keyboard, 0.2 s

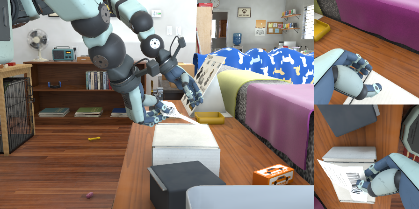R 17 153 693, 76 26 60, -30 95 -3, 0, tips 13 34 104, 18 42 105, 4 44 104, -11 39 103. L 113 156 902, 36 72 -60, -56 -35 -75, 29, tips 13 -18 104, 18 -60 105, 4 -60 105, -11 -61 102. Base. Camera 1018, 0 19 98, 100 0 0

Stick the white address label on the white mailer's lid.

R> d10 w46 e3 L> x1
